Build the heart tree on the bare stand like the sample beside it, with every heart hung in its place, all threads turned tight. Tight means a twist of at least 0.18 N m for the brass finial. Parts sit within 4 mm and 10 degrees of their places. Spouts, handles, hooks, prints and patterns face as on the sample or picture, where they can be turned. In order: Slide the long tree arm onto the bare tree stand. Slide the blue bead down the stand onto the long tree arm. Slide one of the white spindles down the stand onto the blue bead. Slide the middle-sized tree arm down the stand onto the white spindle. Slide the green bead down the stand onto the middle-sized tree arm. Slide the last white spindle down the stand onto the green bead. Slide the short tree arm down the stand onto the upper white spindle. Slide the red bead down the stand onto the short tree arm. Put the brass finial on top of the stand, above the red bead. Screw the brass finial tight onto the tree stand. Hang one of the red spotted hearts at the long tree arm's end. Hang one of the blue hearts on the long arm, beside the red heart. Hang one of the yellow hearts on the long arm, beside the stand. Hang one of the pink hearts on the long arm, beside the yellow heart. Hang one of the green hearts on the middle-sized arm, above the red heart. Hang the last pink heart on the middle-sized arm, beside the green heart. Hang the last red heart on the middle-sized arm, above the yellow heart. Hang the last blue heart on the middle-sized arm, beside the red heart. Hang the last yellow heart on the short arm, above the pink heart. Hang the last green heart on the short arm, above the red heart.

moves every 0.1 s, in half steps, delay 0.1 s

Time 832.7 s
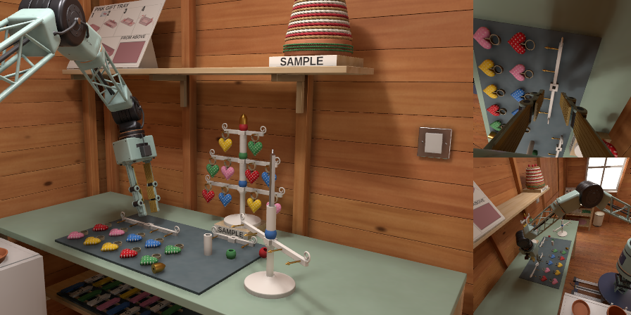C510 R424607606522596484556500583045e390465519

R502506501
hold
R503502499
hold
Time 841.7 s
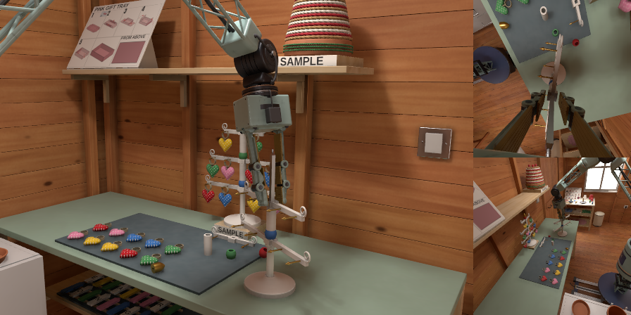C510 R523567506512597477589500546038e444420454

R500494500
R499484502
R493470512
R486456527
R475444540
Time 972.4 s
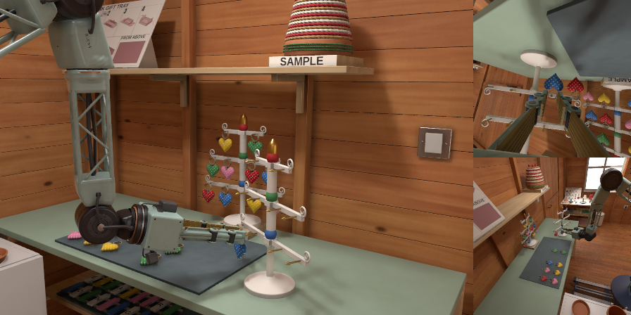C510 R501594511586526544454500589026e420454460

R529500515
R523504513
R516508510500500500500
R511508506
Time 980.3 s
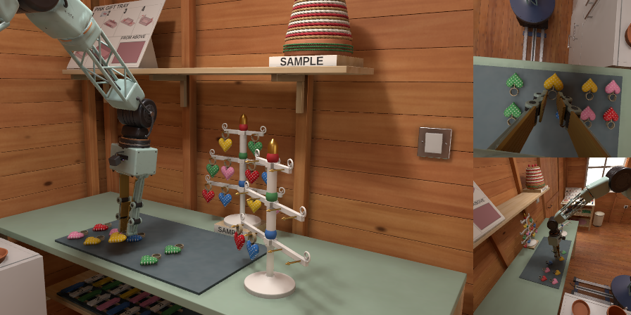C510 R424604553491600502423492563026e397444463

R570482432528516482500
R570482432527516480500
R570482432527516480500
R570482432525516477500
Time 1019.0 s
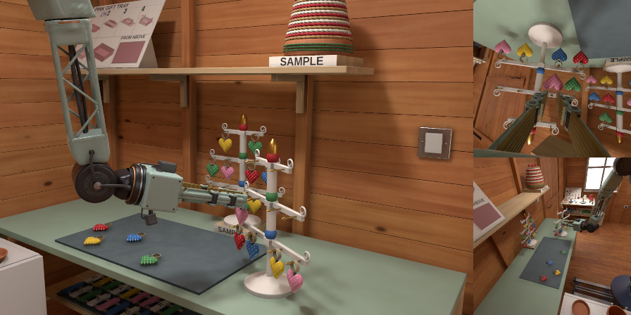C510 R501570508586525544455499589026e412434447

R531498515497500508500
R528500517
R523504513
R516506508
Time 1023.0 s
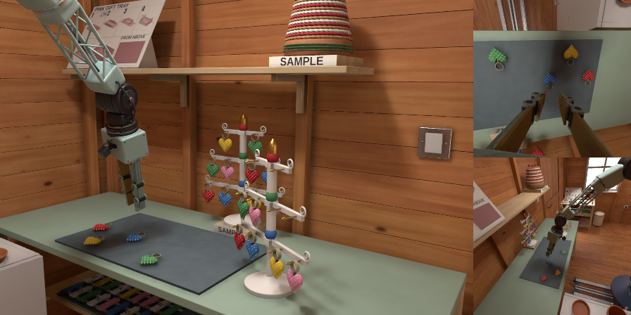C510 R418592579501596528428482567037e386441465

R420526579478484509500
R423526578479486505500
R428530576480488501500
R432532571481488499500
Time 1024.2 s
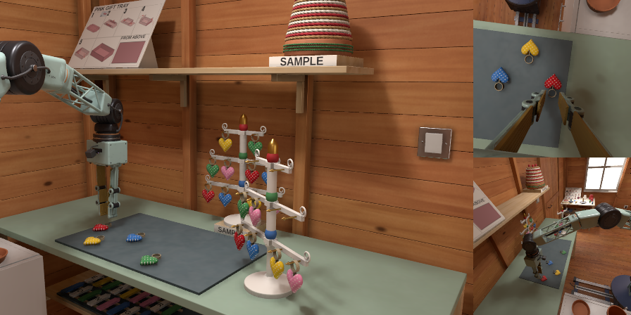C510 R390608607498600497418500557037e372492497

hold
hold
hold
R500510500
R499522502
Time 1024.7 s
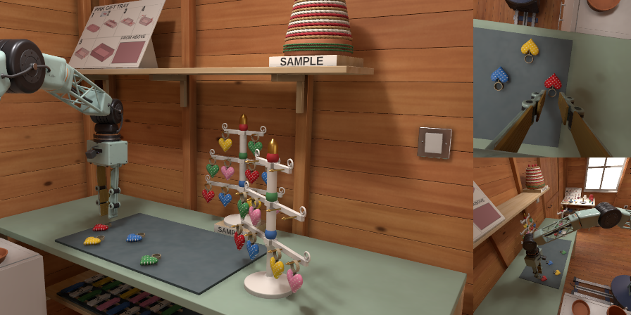C510 R390609607498600498418500557036e372492497

R501534503500498500500
R501538503
R502532501
R500524500
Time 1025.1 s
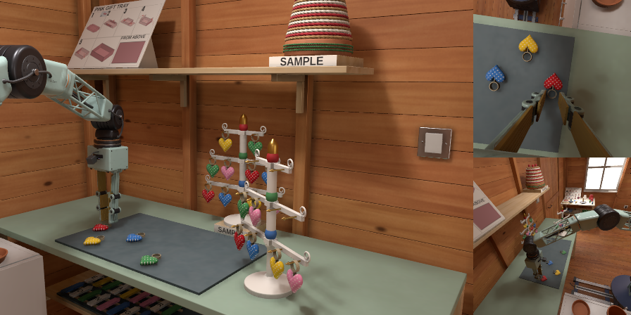C510 R390615607498600497418500557037e373496498

hold
hold
hold
R500500500500500500475
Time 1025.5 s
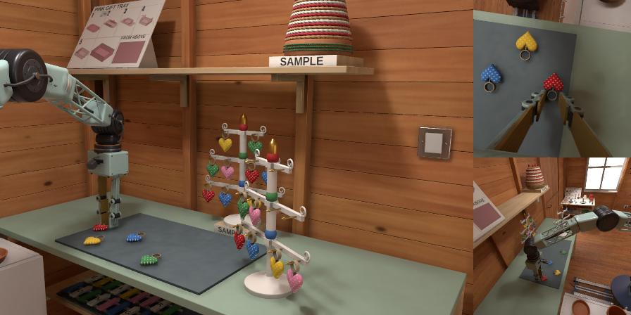C510 R390617607498600498418500557036e373497498

hold
hold
hold
hold
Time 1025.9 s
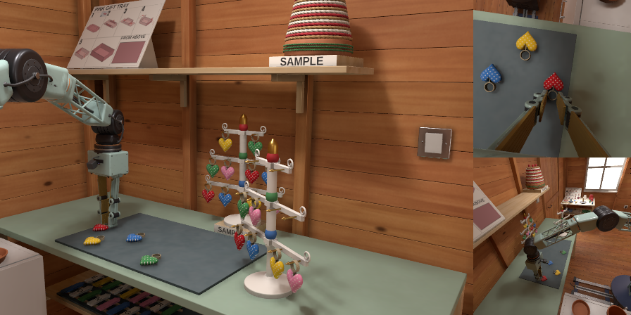C510 R390617607498600498418500557027e373497498

hold
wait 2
R500492500
R500482500
R504466495
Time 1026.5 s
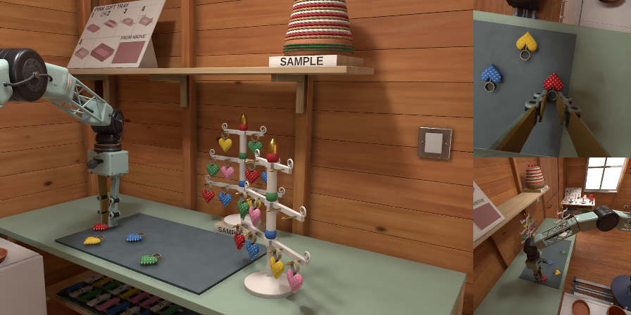C510 R390616607498600498418500557026e373496498

R511458487
R527452472504504501500
R541454457510506502500
R556462440516506504500
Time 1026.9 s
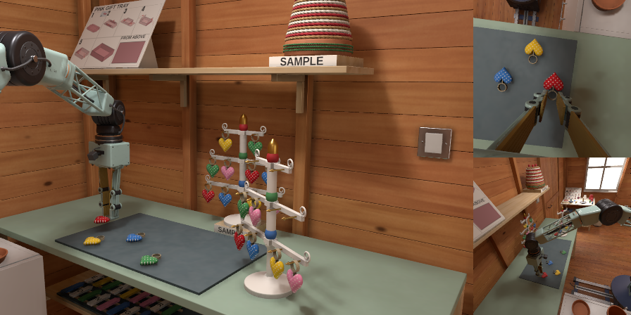C510 R395607602498600501419498558026e375481492

R564470430518508502500
R569474421520510499500
R572472420520512497500
R575474417522512493500
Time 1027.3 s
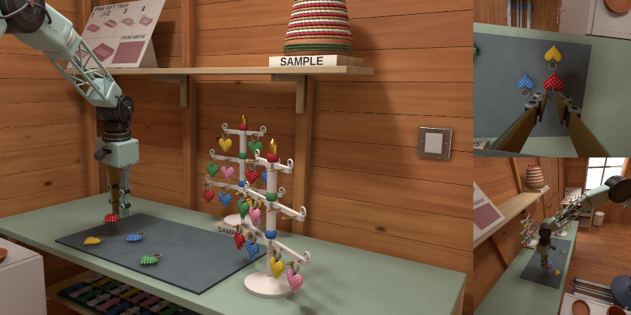C510 R409602587499598518423488563026e383454476

R575474417522512493500
R573476416522514491500
R575474417521514489500
R575476417521514484500
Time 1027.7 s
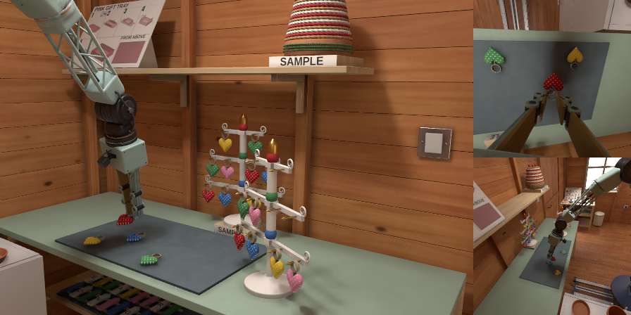C510 R425596569507593535428480566026e389436460

R575476417521514484500
R573476418521514482500
R574478419521514482500
R574478419520516480500
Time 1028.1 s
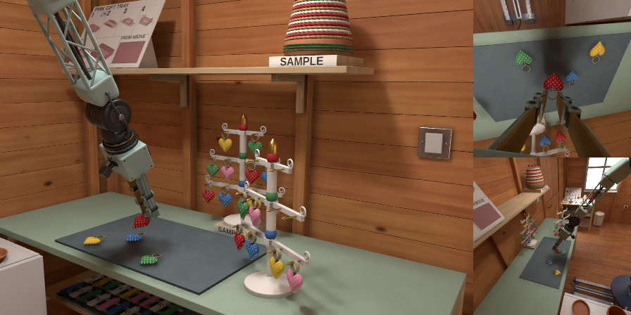C510 R439590553522584549433477570026e392425447

R584482409521514478500
R585478414522516476500
R579478418518516475500
R581478419515518471500
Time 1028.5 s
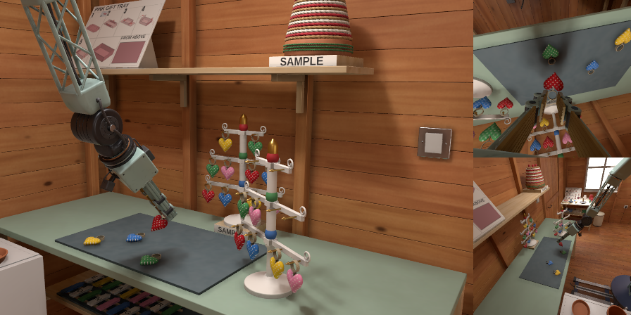C510 R456586535539571558436476573026e398420439

R579476418515518469500
R576478419514518469500
R576478421514518467500
R576478421512518466500
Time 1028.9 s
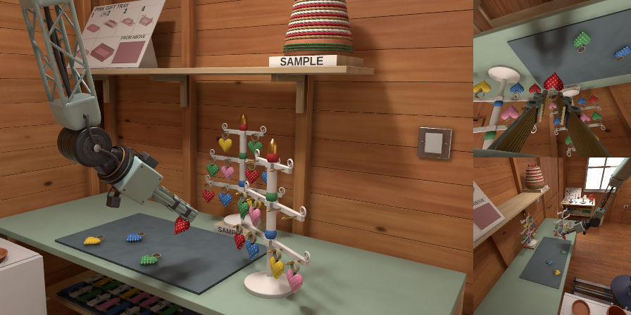C510 R472581517558555560439481577026e404421437

R577476422513518464500
R577478422511518464500
R577478424510518461500
R577480424510520461500
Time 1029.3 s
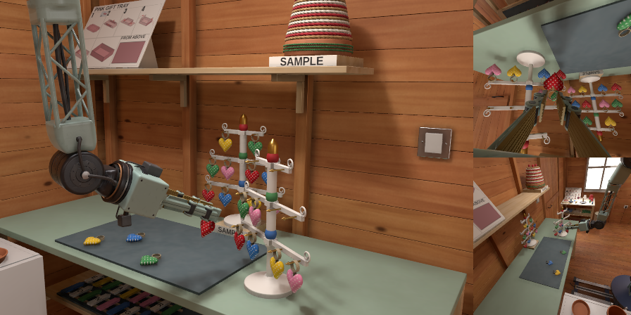C510 R487575500574536556443489582026e414428438

R580480427511520459500
R578484439511518459500
R574490455509516463500
R562496476508514471500
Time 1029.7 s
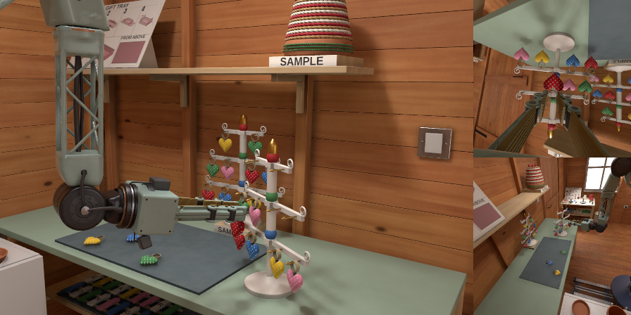C510 R503571486586513549451498587026e429442443

R551500493505510481500
R532504505504504489500
R518504509
R508504507
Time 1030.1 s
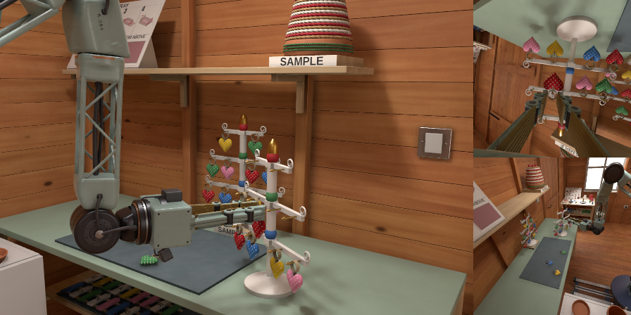C510 R511571485589503545454500589026e435450445

hold
R501500503499500502500
hold
hold
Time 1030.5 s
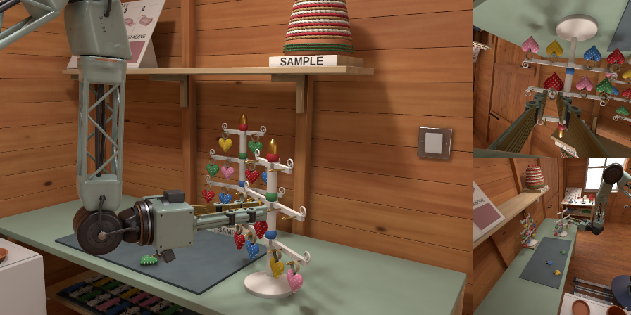C510 R511571485589503545455500589026e435450445

hold
R505500504498500506500
R511498506498500510500
R518496509496500516500
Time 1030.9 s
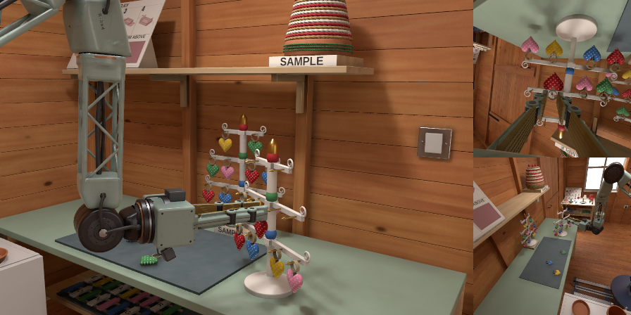C510 R512571486589506545455499589026e434448444

R523496513496500516500
R529498515496500511500
R529502515
R525504513
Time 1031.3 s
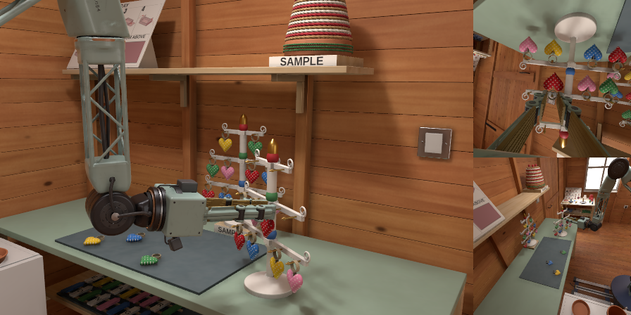C510 R518571489589513545455497589026e433443440

R516506510
R509506505
R506506502500500500510
R500504500500500500509
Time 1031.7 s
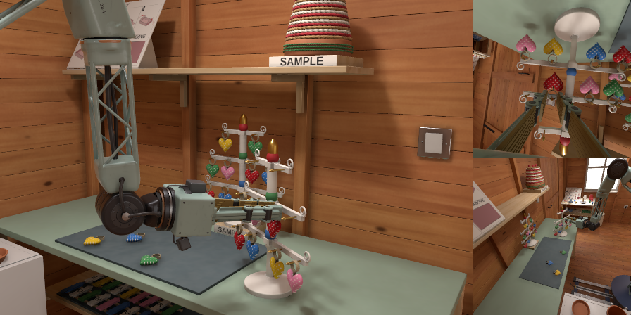C510 R520572490588513545455497589026e434444440

R500502500
hold
hold
hold
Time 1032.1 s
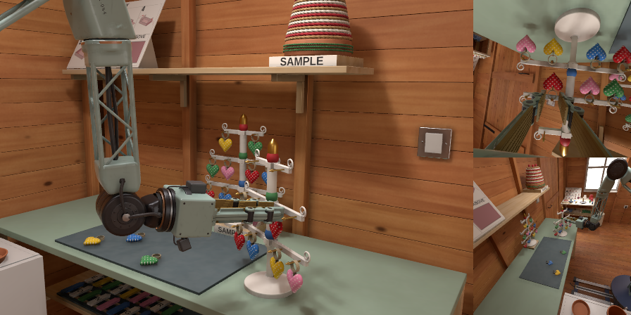C510 R520572490588513545455497589036e434444440

hold
hold
R492500497
R486498493
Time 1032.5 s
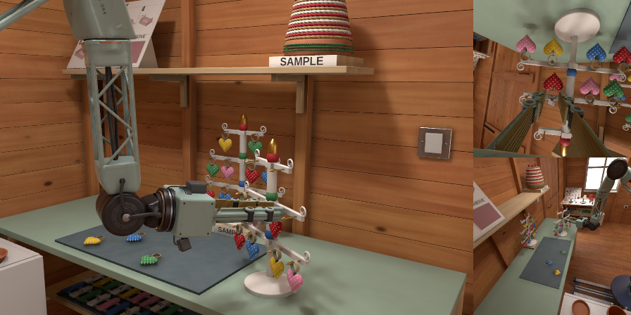C510 R520572490588514545455497589036e434444440

R471496485
R458494480
R441496481501498503500
R432498488501498509500
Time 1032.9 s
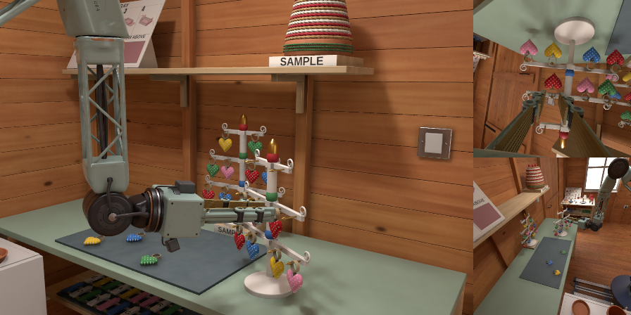C510 R511572486588514546454497589036e431442440

R431502507498494516500
R431508530493492525500
R438516552490490533500
R439520567490486539500
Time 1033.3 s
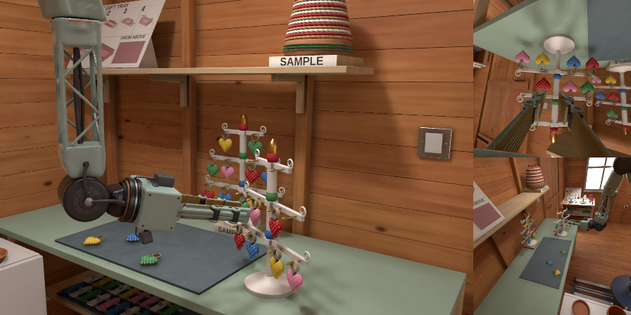C510 R498573491582528549451492587036e420432439

R444522573489486541500
R444520573487484540500
R440520576486484539500
R442518572484484539500
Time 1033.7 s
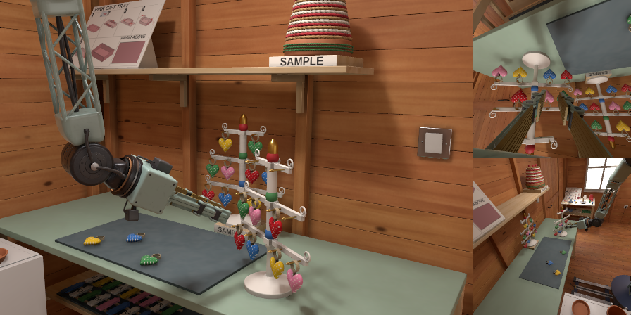C510 R486578506568551553446486583036e409422434

R442518572484482537500
R444518573484482537500
R446520572483482536500
R444518573481482534500
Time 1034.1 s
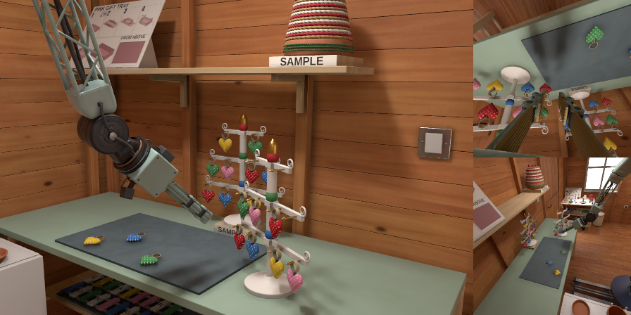C510 R474582521548571551442482579036e403418432

R444518573480482531500
R443520575478482530500
R445520576476484530500
R443518575475484527500
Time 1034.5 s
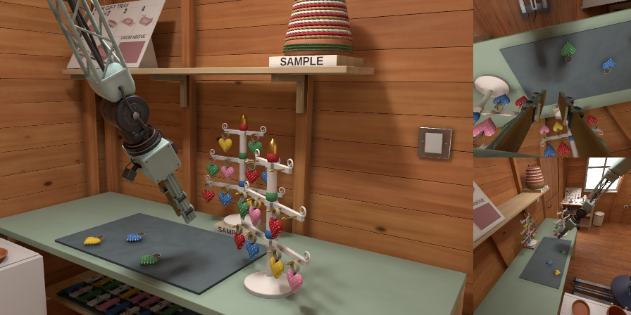C510 R463587535526586543438481576036e403421437

R438512584474482525500
R437520579476482525500
R445522574477482523500
R444522573475482521500
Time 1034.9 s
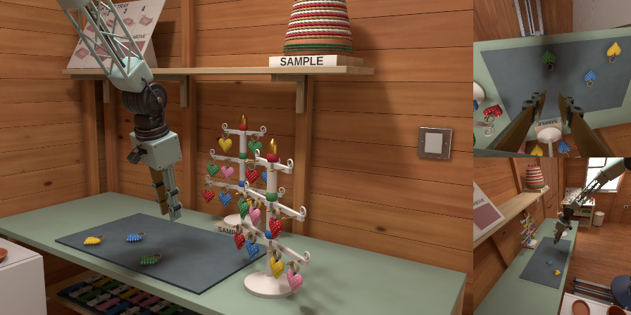C510 R451590551507596527432485572036e402432450

R444522573474484518500
R446524572475484516500
R446524572476484514500
R449526571476484513503
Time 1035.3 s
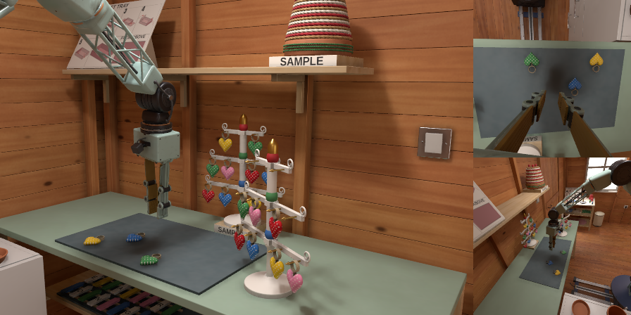C510 R439594566494600507425491566036e402451467

R453528566477486511500
R457530559478488509500
R462534552481490506500
R466540547483492505500
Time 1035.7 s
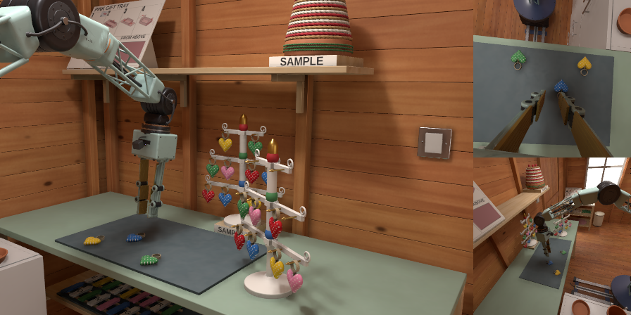C510 R429599578488599489420497559039e399476483

R474544535488494504500
R485542524493496502500
R493534512497498501500
R500522506
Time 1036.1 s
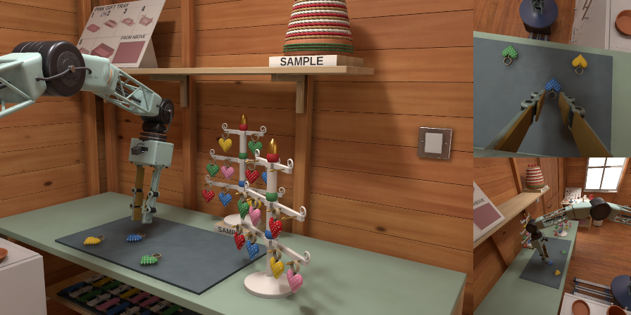C510 R425606584487597481418500557039e398495491

R501514503
hold
hold
hold
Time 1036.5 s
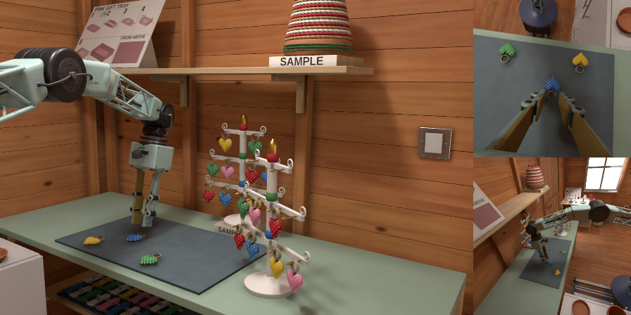C510 R425608584487597482418499557039e398496492

hold
hold
R502510501
R502520501
R502534501
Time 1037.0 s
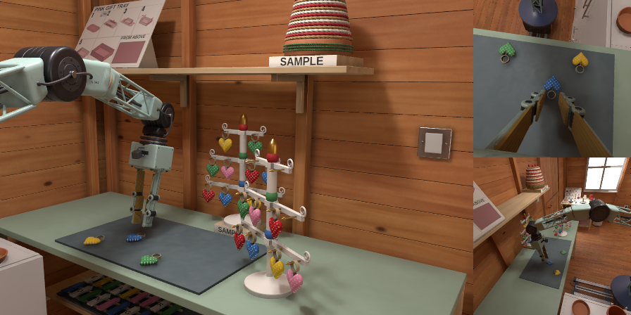C510 R425609584487597482418499557039e398497492

R502538501
R501532503
R502522501
R500510500
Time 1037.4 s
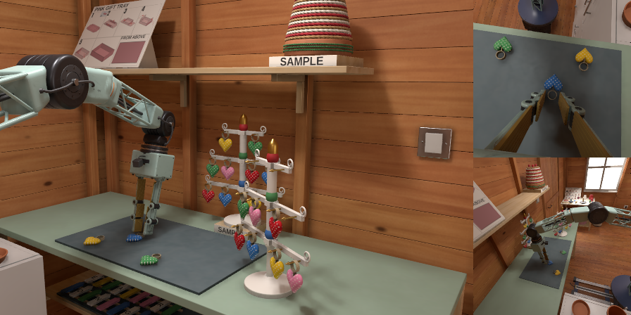C510 R425616584487597482418499557039e399501493

hold
hold
R500498500500500500473
hold
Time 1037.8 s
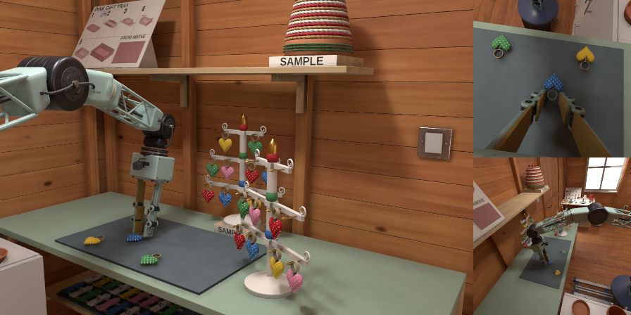C510 R425617584487597482418499557039e399501493

hold
hold
hold
hold
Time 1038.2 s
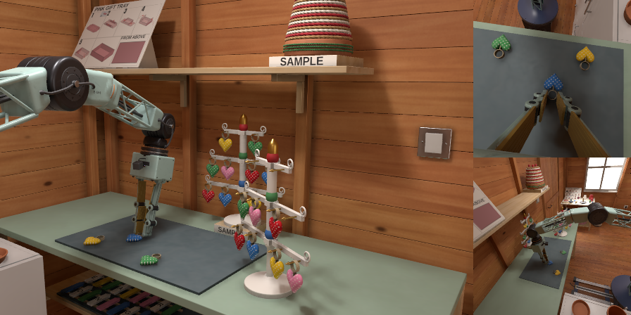C510 R425617584487597482418499557026e399501493

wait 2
R500492500
R500482500
R504468495
R509458488
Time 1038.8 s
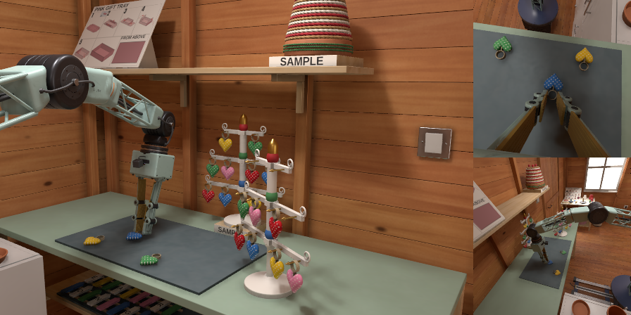C510 R426614584487598482418499557026e398499492

R521452471504504499500
R533452457511506498500
R543462441517508495500
R547468436519510494500
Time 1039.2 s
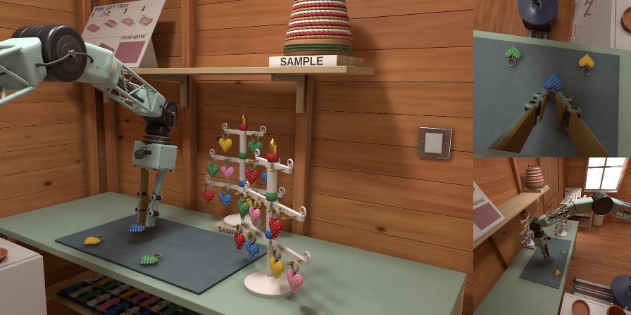C510 R432605576488599489420497560026e401478483

R551472429520510492500
R555472424522510491500
R557472419524512487500
R561470414524514486500
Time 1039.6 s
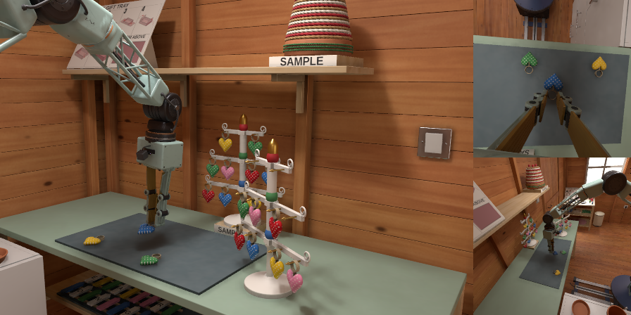C510 R443600561494600507424491565026e405451466

R565468411525514484500
R567470410527514480500
R565472411525516477500
R565470411525516477500
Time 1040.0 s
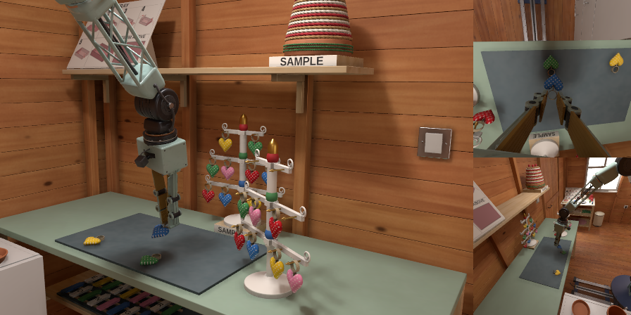C510 R456594542509596528430486570026e406430446

R565470411523516477500
R567472410522514474500
R566472411521516471500
R566474411521516471500
